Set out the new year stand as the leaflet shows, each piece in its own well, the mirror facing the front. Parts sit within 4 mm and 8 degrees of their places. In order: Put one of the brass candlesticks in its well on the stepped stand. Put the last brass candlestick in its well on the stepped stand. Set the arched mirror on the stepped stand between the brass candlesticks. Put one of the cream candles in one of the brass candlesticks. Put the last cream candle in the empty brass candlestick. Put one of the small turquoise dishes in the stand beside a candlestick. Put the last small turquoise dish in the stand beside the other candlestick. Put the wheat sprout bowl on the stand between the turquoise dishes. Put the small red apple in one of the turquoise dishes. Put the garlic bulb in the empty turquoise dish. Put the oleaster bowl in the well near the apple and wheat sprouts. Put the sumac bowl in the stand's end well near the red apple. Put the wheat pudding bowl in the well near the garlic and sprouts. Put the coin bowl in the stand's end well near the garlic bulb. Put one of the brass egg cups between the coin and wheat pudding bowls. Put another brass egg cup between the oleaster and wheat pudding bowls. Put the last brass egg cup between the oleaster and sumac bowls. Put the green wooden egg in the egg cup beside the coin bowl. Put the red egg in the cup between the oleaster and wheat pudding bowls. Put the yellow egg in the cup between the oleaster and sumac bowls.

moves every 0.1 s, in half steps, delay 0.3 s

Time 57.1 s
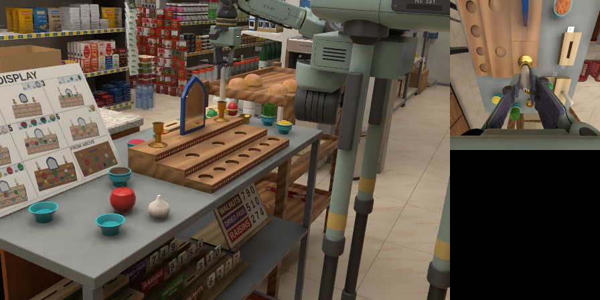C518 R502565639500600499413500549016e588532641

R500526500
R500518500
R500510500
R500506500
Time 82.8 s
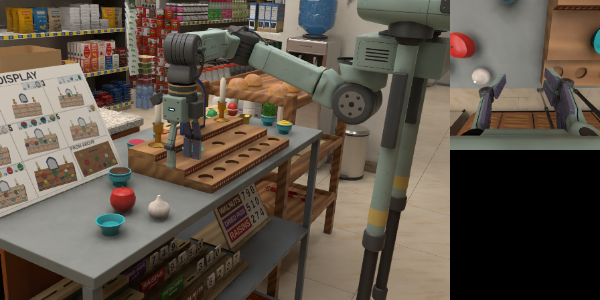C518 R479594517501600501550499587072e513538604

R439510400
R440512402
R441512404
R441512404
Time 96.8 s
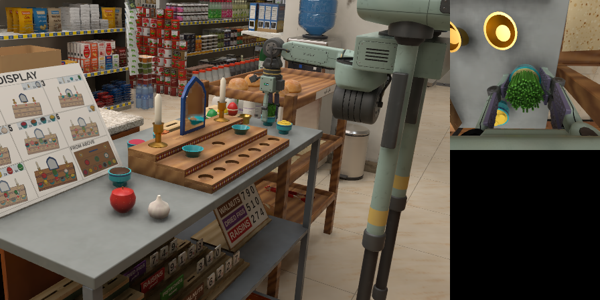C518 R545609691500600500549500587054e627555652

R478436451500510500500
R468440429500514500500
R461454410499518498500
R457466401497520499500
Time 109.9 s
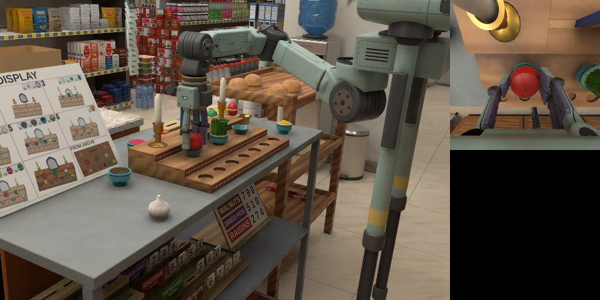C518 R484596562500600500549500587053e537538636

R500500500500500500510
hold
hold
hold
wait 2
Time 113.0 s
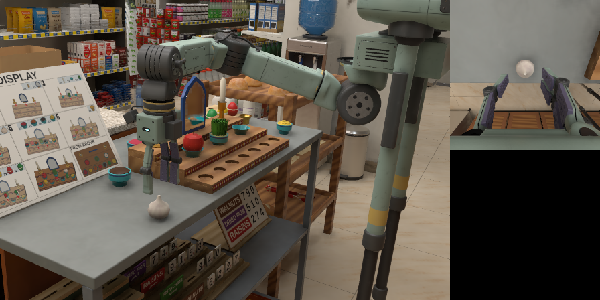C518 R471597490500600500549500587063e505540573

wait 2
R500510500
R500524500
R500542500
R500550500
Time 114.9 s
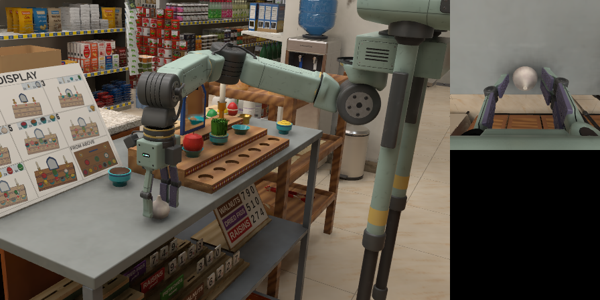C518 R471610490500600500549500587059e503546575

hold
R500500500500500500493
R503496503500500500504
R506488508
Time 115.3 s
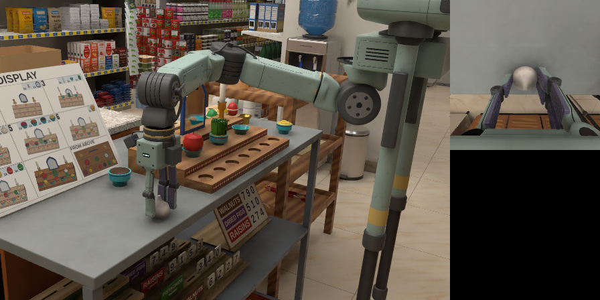C518 R471610490500600500549500587046e503546575

R516480521
R534476540
R550476561e515484572
R564476576e522486591
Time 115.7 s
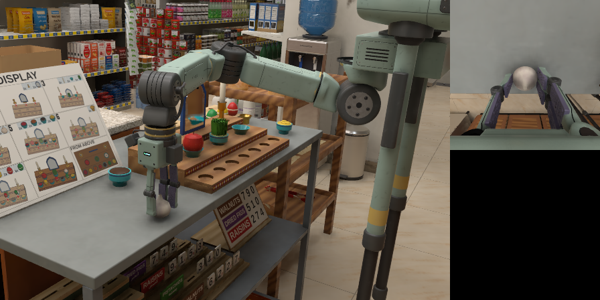C518 R472609491500600500549500587046e503546576

R570480585e529480592
R570480585e535478592
R570482587e541482589
R569482589e547486593
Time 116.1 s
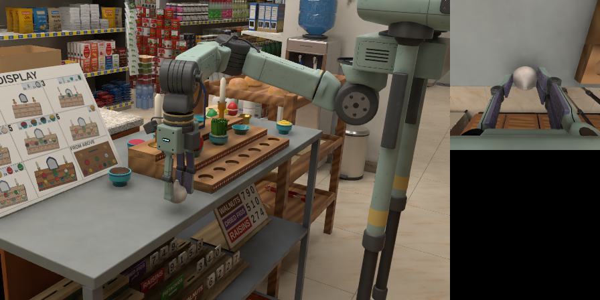C518 R482604502499600499549501587046e507542590

R567482593e553490592
R561482591
R558484594
R554482599
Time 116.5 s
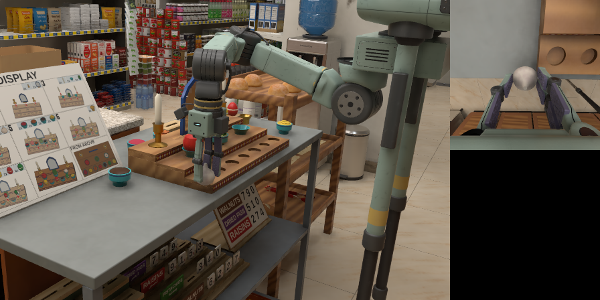C518 R496601521499600499549501587046e515538610

R547482604
R539482605e589520585
R532482604
R528482608
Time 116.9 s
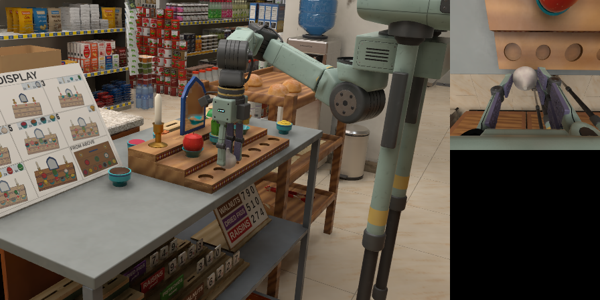C518 R508597540499600500549501587046e530537629

R521484609
R513484611
R507482611500500500500e611516541
R502482611e613500530
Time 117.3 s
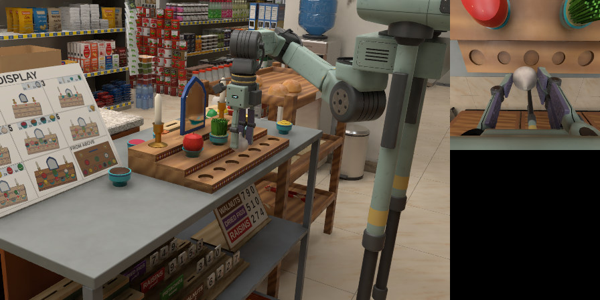C518 R516593563500600499549501587046e550541646

R501484614e611486517
R499484613e598482508
R498486611e583492504
R499488608e575484496
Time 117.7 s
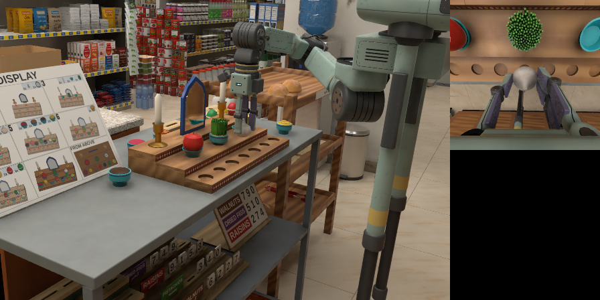C518 R518590586500600499549501587046e574545655

R499496599e564488495
R499502580
R498512554
R499520522
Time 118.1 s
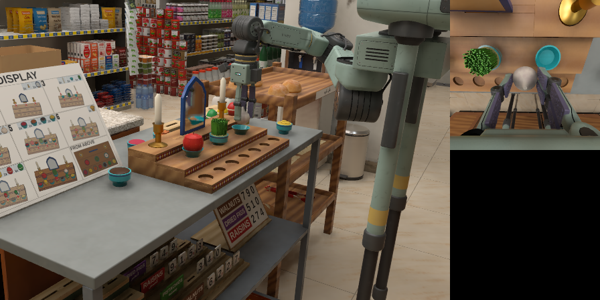C518 R518587609500600499549501587046e593543656

R500520504
R500514500
R500508500
hold
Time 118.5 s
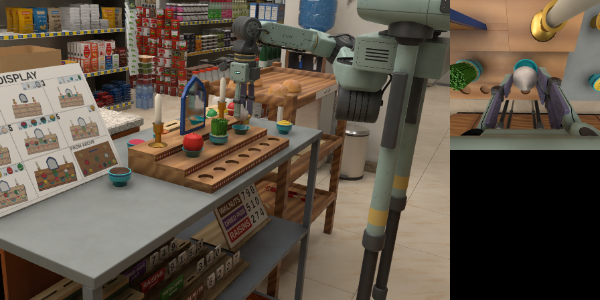C518 R518589621500600499549501587046e599544656

hold
hold
R497508499
R497516499
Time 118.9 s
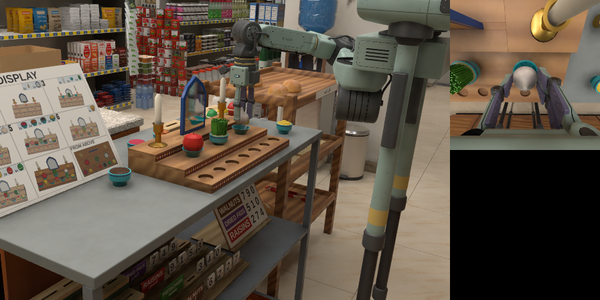C518 R518591621500600500549500587046e600545657

R500520500
R500520500
R500516500
R500512500
R500508500
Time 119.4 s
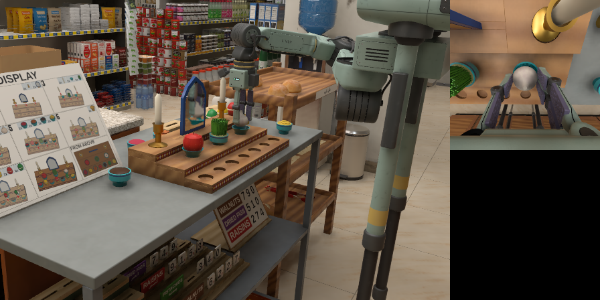C518 R517594621500600500549500587046e599546657

hold
R500502500
hold
hold
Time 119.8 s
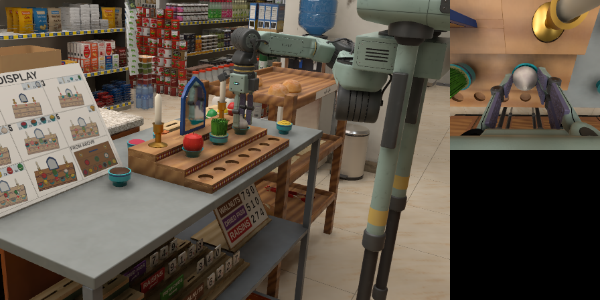C518 R517597621500600500549500587046e600548657

hold
R500500500500500500524
hold
hold
hold
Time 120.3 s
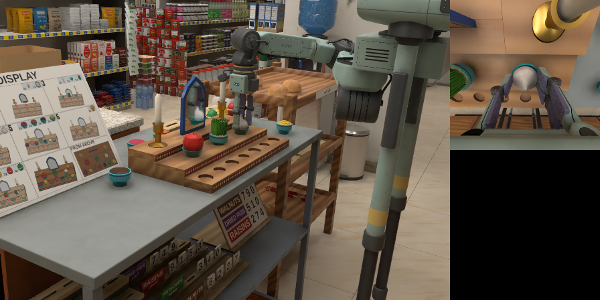C518 R517597621500600500549500587046e600548657

hold
hold
hold
hold
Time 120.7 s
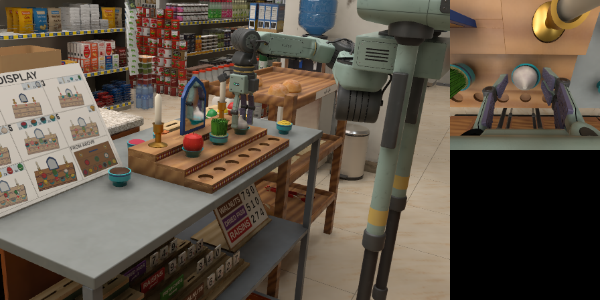C518 R517597621500600500549500587069e600548657

R500492500
R500480500
R497460503
R493438508
R485428520
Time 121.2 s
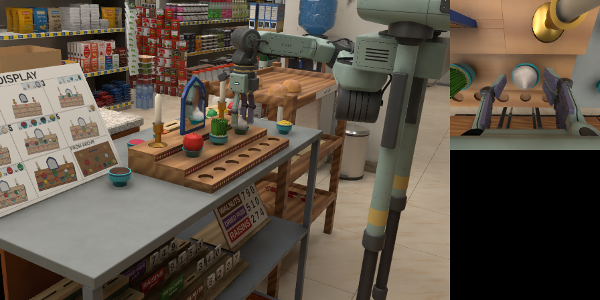C518 R517596621500600500549500587070e600547657

R472432535
R456448553
R441470569
R429490581
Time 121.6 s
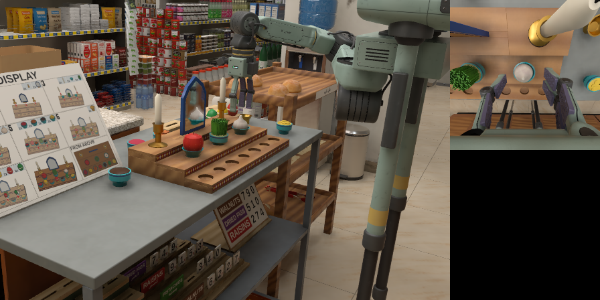C518 R515583624500600500549500587070e598542656

R423506586
R419516579
R416522562
R414524537
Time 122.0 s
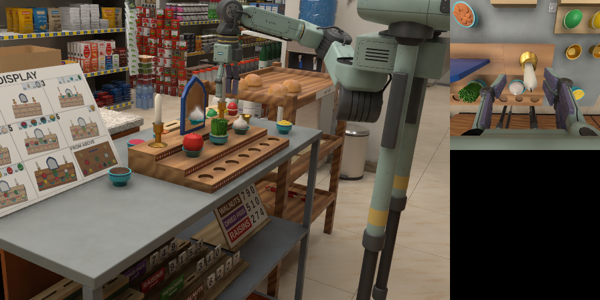C518 R502577639500600499549501587070e590539655

R413524507
R419524471
R422524441503502501500e423512480
R428524421
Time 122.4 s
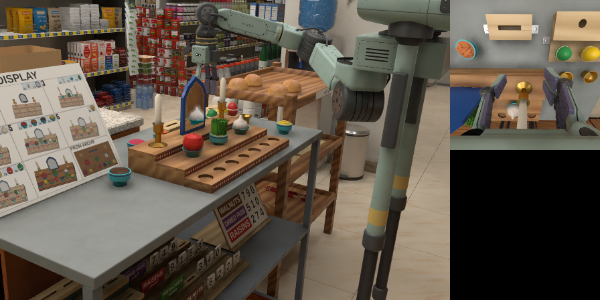C518 R485581650501600499549501587070e574541654

R433524407
R442524406
R446530406
R453538422
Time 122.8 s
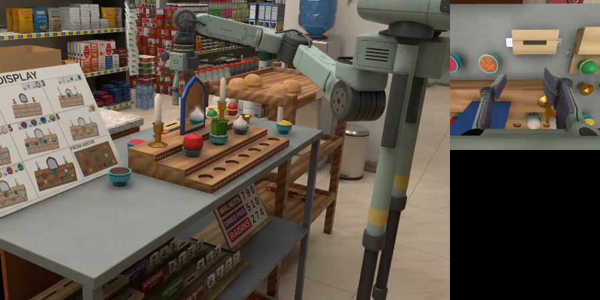C518 R469586636501600499550500587070e558543650

R468544449
R481542469
R494534487
R499524498
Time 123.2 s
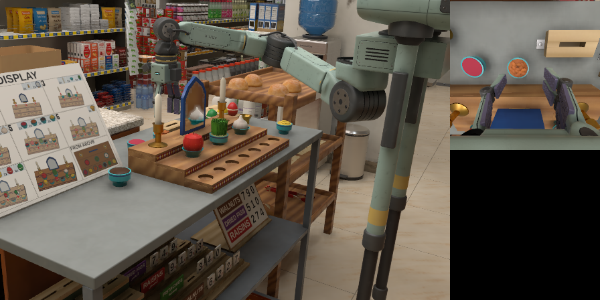C518 R458593619501600500550500587070e545545644

R500514500
R500506500
hold
hold
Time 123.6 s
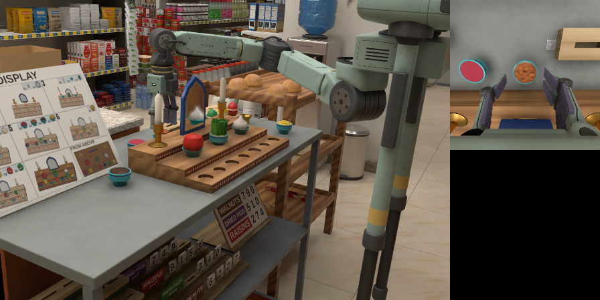C518 R457600616500600500550500587070e542548643

hold
R500508500
R500516500
R500528500
R500532500
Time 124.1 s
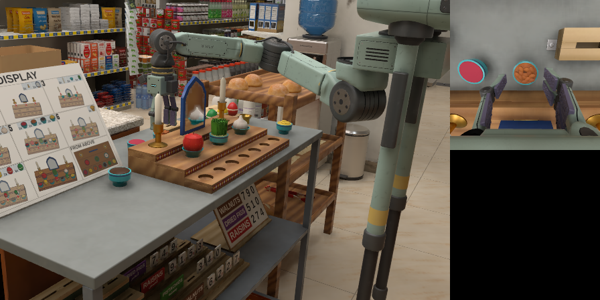C518 R457600616500600500550500587070e543548643

R500528500
R500520500
R500512500
R500508500
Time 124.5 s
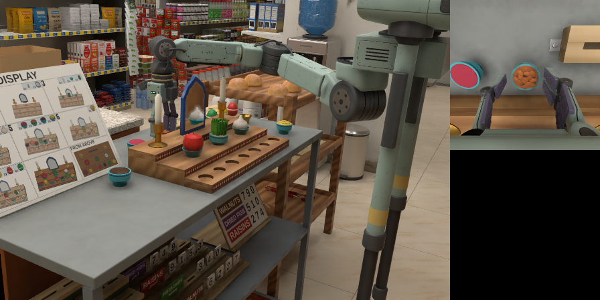C518 R457606616500600500550500587070e543551644

hold
hold
hold
R500500500500500500479
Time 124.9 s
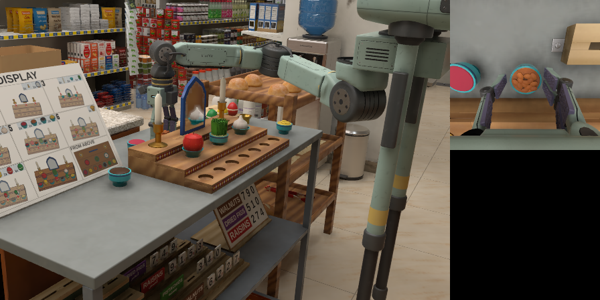C518 R457609616500600500550500587070e543552644

hold
hold
hold
hold
hold
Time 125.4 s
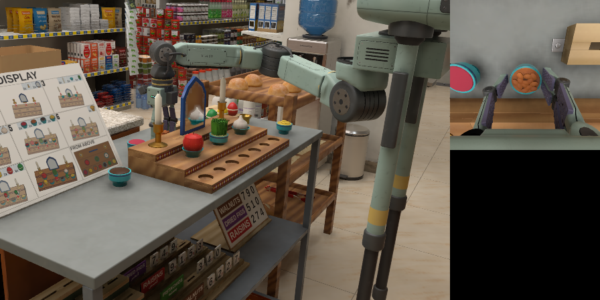C518 R457609616500600500550500587060e543552644

hold
hold
R500492500
R500482500
R500460500
